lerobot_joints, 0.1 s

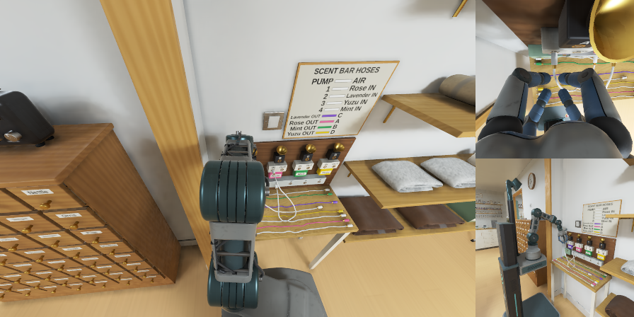R joints -65 74 5 115 8 42 122, 524 55 243, 29 -14 -95, -71 -69 -11, 28, tips 0 -23 157, 23 0 157, 0 23 157, -23 0 157. Torso joints 551. Base. Camera 24 154 811, 75 -8 -66, -11 -99 0
{"j1.pos": -65.3, "j2.pos": 74.0, "j3.pos": 4.7, "j4.pos": 115.0, "j5.pos": 7.6, "j6.pos": 42.1, "j7.pos": 122.1, "grip.pos": 17, "thumb_x.pos": 0.0, "thumb_y.pos": -23.4, "thumb_z.pos": 157.4, "index_x.pos": 22.9, "index_y.pos": 0.0, "index_z.pos": 157.4, "middle_x.pos": 0.0, "middle_y.pos": 23.4, "middle_z.pos": 157.3, "ring_x.pos": -22.8, "ring_y.pos": 0.0, "ring_z.pos": 157.1, "t1.pos": 550.5, "forward.pos": 0.0, "left.pos": 0.0, "turn_left.pos": 0.0}

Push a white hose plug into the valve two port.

{"j1.pos": -66.0, "j2.pos": 78.7, "j3.pos": -2.1, "j4.pos": 120.0, "j5.pos": 5.3, "j6.pos": 43.9, "j7.pos": 122.9, "grip.pos": 17, "thumb_x.pos": 0.0, "thumb_y.pos": -23.7, "thumb_z.pos": 157.9, "index_x.pos": 22.9, "index_y.pos": 0.0, "index_z.pos": 158.1, "middle_x.pos": 0.0, "middle_y.pos": 23.2, "middle_z.pos": 157.9, "ring_x.pos": -22.7, "ring_y.pos": 0.0, "ring_z.pos": 157.1, "t1.pos": 550.5, "forward.pos": -0.1, "left.pos": 0.0, "turn_left.pos": 0.0}
